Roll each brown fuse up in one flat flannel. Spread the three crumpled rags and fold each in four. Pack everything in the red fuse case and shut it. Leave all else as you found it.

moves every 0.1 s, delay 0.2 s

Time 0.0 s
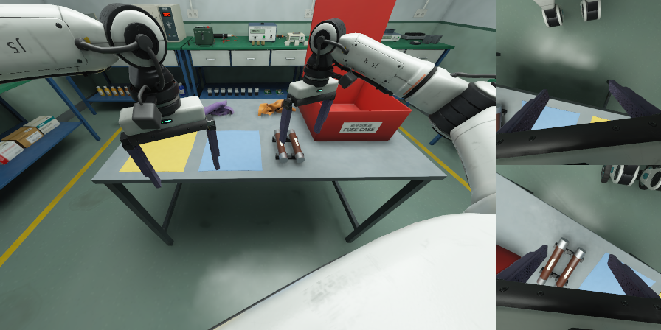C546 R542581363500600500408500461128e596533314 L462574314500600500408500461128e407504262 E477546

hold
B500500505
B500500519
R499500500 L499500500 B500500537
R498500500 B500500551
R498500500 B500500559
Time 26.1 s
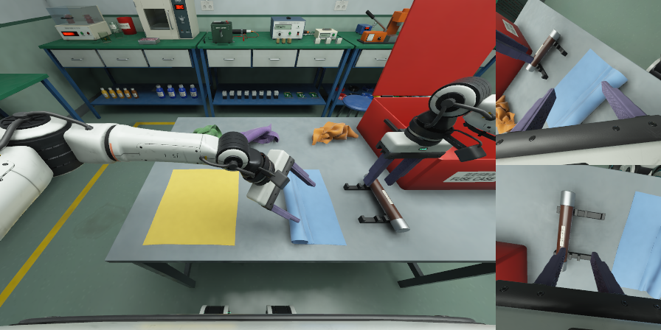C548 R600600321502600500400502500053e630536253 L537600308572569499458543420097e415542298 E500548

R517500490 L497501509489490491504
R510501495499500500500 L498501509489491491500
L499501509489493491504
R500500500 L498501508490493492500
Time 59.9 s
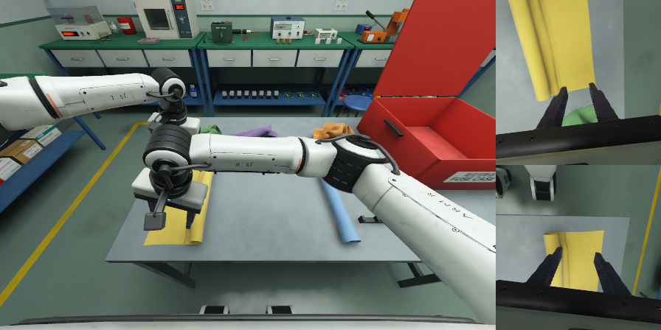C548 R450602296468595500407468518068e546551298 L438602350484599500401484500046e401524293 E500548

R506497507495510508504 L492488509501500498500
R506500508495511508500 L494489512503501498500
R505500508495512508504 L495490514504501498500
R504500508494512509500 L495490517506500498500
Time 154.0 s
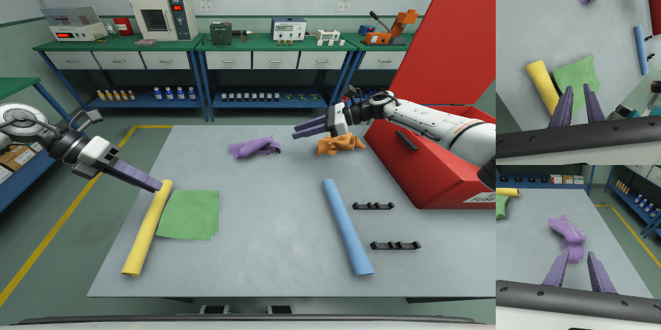C548 R543595379423557529535500594039e602542287 L435593317562578500575440473022e363531249 E500548

L502498521511511498503
L505500522511510498500
L508501524512509497505
L512501527513508497500
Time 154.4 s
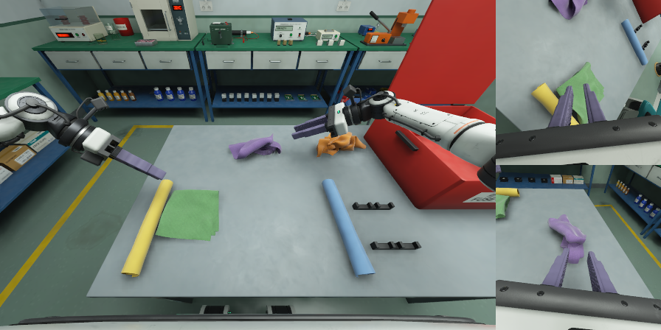C548 R543595379423557529535500594039e602542287 L436591326565576501566444450022e366532256 E500548

L514502529514507497507
L516502531515505498500
L518503531516504498500e508504514
L520502532517504498500e509502515
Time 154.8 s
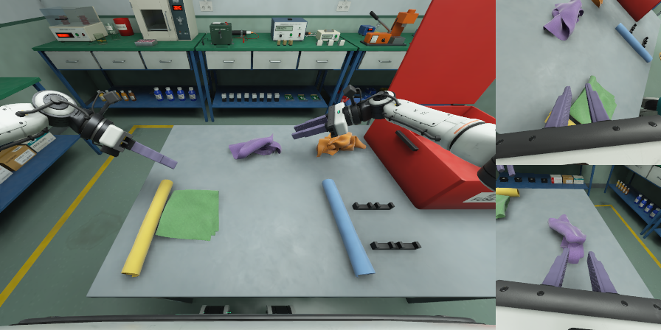C548 R543595379423557529535500594039e602542286 L442592339569572509557454432029e370535263 E500548

L520503533517503499504e510507515
L520503533516502499500e510508514
L521503531516502500500
L520502530515501500500
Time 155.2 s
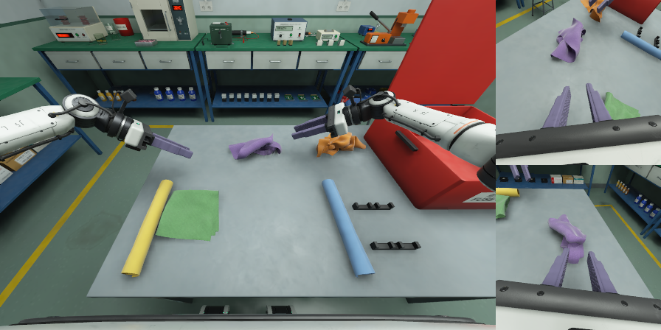C548 R543595379423557529535500594039e602542287 L451593353572566522551471419033e374537270 E500548

L519502528514501500504
L517503526513500501500
L516502523512500501503
L512502519510500501500
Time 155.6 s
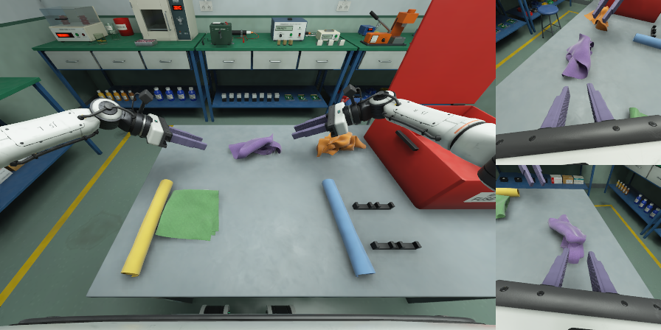C548 R543595379423557529535500594039e603542286 L460594366572561534550489414037e380540276 E500548

L509501515508500500500
L505500509
hold
L500500500
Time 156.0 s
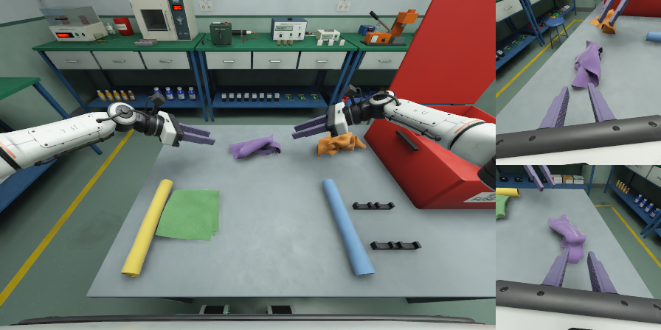C548 R543595379423557529535500594039e603542286 L464595372571557540549499413040e383543279 E500548

hold
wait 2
R498500501497503498500
R495501501495507497500
R494501501494510496500
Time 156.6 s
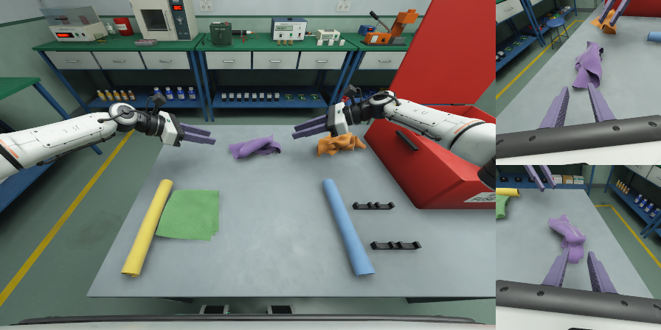C548 R543595379424558529536500593039e602541287 L464595372571557540550499413040e383543279 E500548

R494501501493511495503
R493500501493512494500
R493501501493513494500
R492501501493514495500
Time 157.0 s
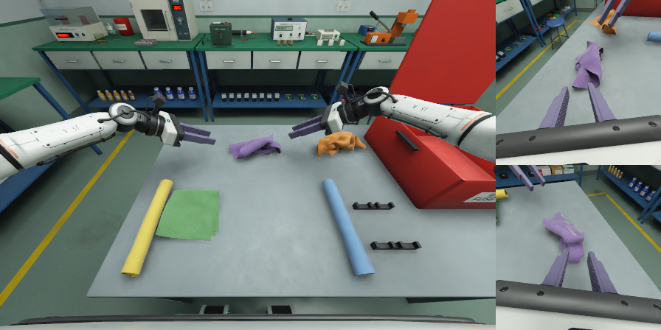C548 R540595380433566533549507587039e604535286 L464595372571557540550499413040e383543279 E500548

R491501501493515495500e491473506
R491501501493516494500
R491501502494517494500
R491502501495517495500
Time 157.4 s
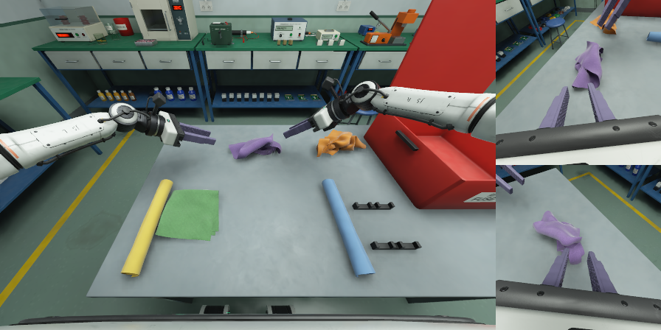C548 R536596380446575539568510573039e601524288 L464595372571557540550499413040e383543279 E500548

R491502501496517495500e477473507
R491501501497517496500e475476507
R491501502498517496500e474479506
R491502502499516496500e473481505
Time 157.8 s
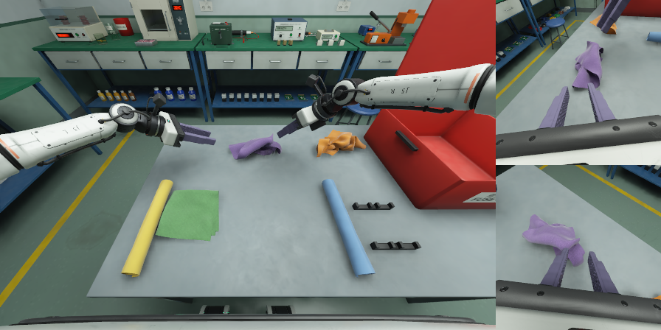C548 R532597381464581546585509552042e591512291 L464595372571557540550499413040e383543279 E500548

R492502502500516497500e474485505
R492502501500515497500e474489505
R493502502501513498500e478494505
R493502502501511498500e483499504
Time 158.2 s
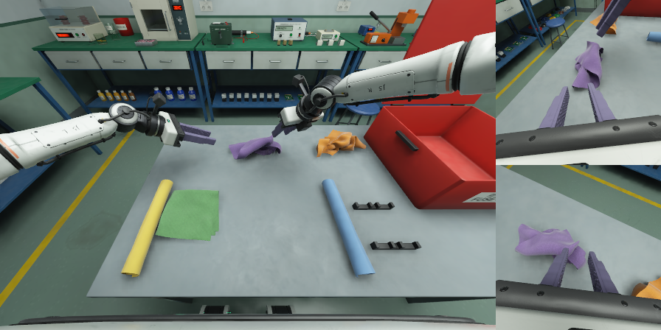C548 R529598382480583552595504531042e580505293 L464595372571557540550499413040e383543279 E500548

R494503502501510498500e487503504
R494503502502509499500e489504504
R495503503502507499503e491505504
R496503503501504499500e494506503
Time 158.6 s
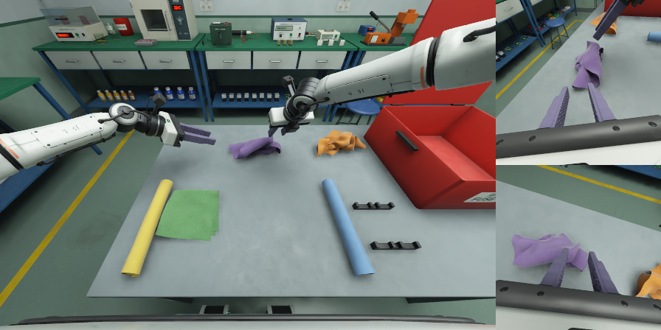C548 R526599383491583556599501515042e573506295 L464595372571557540550499413040e383543279 E500548

R498504503501503500500e497507503
R498506503e500509503
R499507505500500500500e501512504
R500510507e501515504
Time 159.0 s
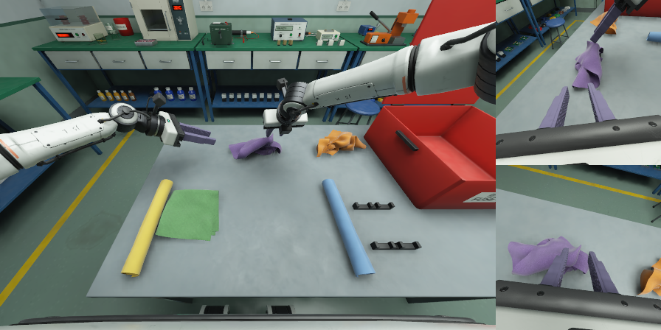C548 R524600384495582557600500508045e572509297 L464595372571557540550499413040e383543279 E500548

R499512509e501520505
R499513509e502523505
R500512509e501521504
R500510508e499516503
